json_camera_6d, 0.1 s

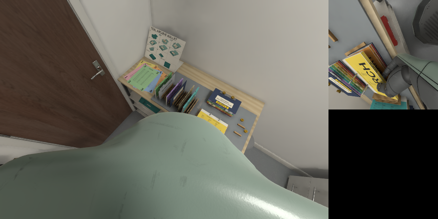R 343 148 889, 20 -89 42, -2 42 91, 5, tips 21 38 148, 22 70 149, 8 54 76, -14 51 67. Base. Camera 1738, 0 -43 -90
{"arm": {"position": [0.343, 0.148, 0.889], "rotation": [0.980, 0.189, -0.061, -0.025, 0.420, 0.907], "gripper": 0.005, "thumb": [0.021, 0.038, 0.148], "index": [0.022, 0.070, 0.149], "middle": [0.008, 0.054, 0.076], "ring": [-0.014, 0.051, 0.067]}, "base": [0.000, 0.000, 0.000]}

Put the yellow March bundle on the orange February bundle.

{"arm": {"position": [0.342, 0.149, 0.891], "rotation": [0.979, 0.198, -0.042, -0.051, 0.444, 0.894], "gripper": 0.008, "thumb": [0.021, 0.038, 0.148], "index": [0.021, 0.077, 0.150], "middle": [0.008, 0.053, 0.076], "ring": [-0.014, 0.051, 0.068]}, "base": [0.000, 0.000, 0.000]}
